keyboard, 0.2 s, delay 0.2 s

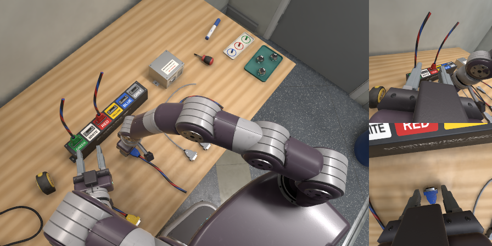R -98 1030 349, -11 99 8, 58 0 82, 54. L -192 833 258, -27 18 94, 96 -2 28, 44. Camera 1065, 9 91 40, 100 -10 0

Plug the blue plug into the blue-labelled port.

R> a1 f5 w1
